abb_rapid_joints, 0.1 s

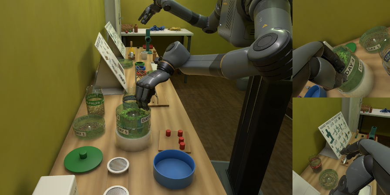R joints 0 58 6 128 21 -92 110, 539 -450 1135, 56 12 -82, 23 -97 1, 96, tips 17 -13 122, 29 106 123, 6 107 125, -18 107 121. L joints 13 71 -56 132 1 -95 113, 452 307 922, 14 17 -98, -69 -69 -22, 0, tips 17 -40 123, 24 -55 125, 6 -52 123, -13 -54 121. Torso joints 723. Base. Camera 384 983 1273, 8 -90 -43, -100 -9 1
T_ROB_R: MoveAbsJ [0.4,58.5,6.3,127.7,21.3,-91.9,109.5], vmax, fine, tool0;
T_ROB_R: g_MoveTo 96.0;
T_ROB_R: Set_thumb [16.9,-12.7,121.9];
T_ROB_R: Set_index [29.1,106.0,123.5];
T_ROB_R: Set_middle [5.6,107.1,124.6];
T_ROB_R: Set_ring [-18.0,106.9,121.0];
T_ROB_L: MoveAbsJ [13.2,70.7,-55.8,132.1,0.8,-94.8,113.1], vmax, fine, tool0;
T_ROB_L: g_MoveTo 0.0;
T_ROB_L: Set_thumb [17.0,-40.4,122.6];
T_ROB_L: Set_index [24.2,-55.3,124.7];
T_ROB_L: Set_middle [5.6,-51.9,123.1];
T_ROB_L: Set_ring [-13.2,-54.4,120.7];
Set_torso [723.1];
Set_base [0.0,0.0,0.0];

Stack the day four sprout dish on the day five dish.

T_ROB_R: MoveAbsJ [0.5,58.5,6.2,127.6,21.3,-91.9,109.5], vmax, fine, tool0;
T_ROB_R: Set_thumb [16.8,-12.7,121.9];
T_ROB_R: Set_index [29.1,105.9,123.5];
T_ROB_R: Set_middle [5.6,107.0,124.6];
T_ROB_R: Set_ring [-18.0,106.8,121.1];
T_ROB_L: MoveAbsJ [12.9,71.4,-54.4,132.1,3.1,-93.2,112.8], vmax, fine, tool0;
T_ROB_L: Set_thumb [22.1,-74.9,103.1];
T_ROB_L: Set_index [22.2,-30.4,111.6];
T_ROB_L: Set_middle [5.6,-43.0,118.2];
T_ROB_L: Set_ring [-12.2,-47.2,117.5];
